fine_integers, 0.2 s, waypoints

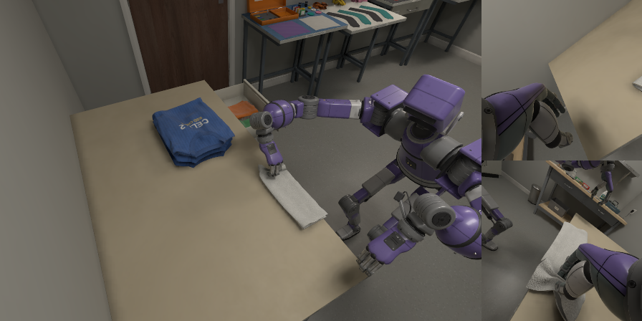R 607 -251 821, 0 -5 -100, 0 100 -5, 8, tips 16 41 122, 20 63 125, 4 63 124, -13 59 122. L 614 246 933, 0 0 -100, -100 0 0, 41, tips 15 -19 124, 21 -74 125, 4 -75 125, -13 -75 122. Base. Camera 1112 356 1697, -34 -59 -73, -88 48 2
60750,-25139,82146,-3,31394,-751,763,1587,4054,12229,2031,6294,12501,351,6338,12433,-1284,5893,12223,61375,24561,93273,-22137,22206,-6,4092,1505,-1874,12436,2141,-7435,12508,374,-7497,12530,-1258,-7497,12185,0,0,0

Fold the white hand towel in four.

60747,-25286,82578,-3,31429,-882,0,1711,5392,11700,2001,5120,12111,388,5964,12335,-1276,5811,12200,61380,24560,93272,-22137,22206,-6,4115,1516,-1848,12437,2137,-7442,12506,379,-7457,12525,-1254,-7464,12184,-1,0,1
